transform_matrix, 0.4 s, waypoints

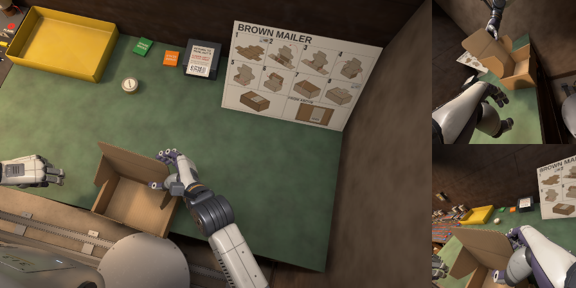R 366 -101 1085, -10 82 -57, 99 3 -13, 60, tips 15 9 124, 21 84 125, 4 84 125, -13 85 122, -28 87 109. L 277 200 991, 8 -16 -98, -46 87 -17, 30, tips 15 -24 124, 24 -69 126, 6 -70 125, -10 -40 66, -22 -39 59. Base. Camera 208 -292 1871, 32 7 -94, 25 -97 1
right matrix: 0.086 0.991 -0.098 0.366 0.574 0.031 0.818 -0.101 0.814 -0.126 -0.567 1.085; gripper: 0.060; thumb: 0.015 0.009 0.124; index: 0.021 0.084 0.125; middle: 0.004 0.084 0.125; ring: -0.013 0.085 0.122; little: -0.028 0.087 0.109
left matrix: -0.883 -0.463 0.076 0.277 -0.469 0.869 -0.155 0.200 0.006 -0.173 -0.985 0.991; gripper: 0.030; thumb: 0.015 -0.024 0.124; index: 0.024 -0.069 0.126; middle: 0.006 -0.070 0.125; ring: -0.010 -0.040 0.066; little: -0.022 -0.039 0.059
base: 0.000 0.000 0.000

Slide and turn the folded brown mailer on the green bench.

right matrix: 0.011 0.993 -0.120 0.380 0.624 0.087 0.776 -0.174 0.781 -0.084 -0.619 1.128; gripper: 0.059; index: 0.021 0.085 0.126; middle: 0.003 0.085 0.125; ring: -0.013 0.085 0.121
left matrix: -0.775 -0.617 0.132 0.228 -0.631 0.755 -0.175 0.057 0.008 -0.219 -0.976 0.995; index: 0.024 -0.070 0.125; little: -0.021 -0.039 0.060
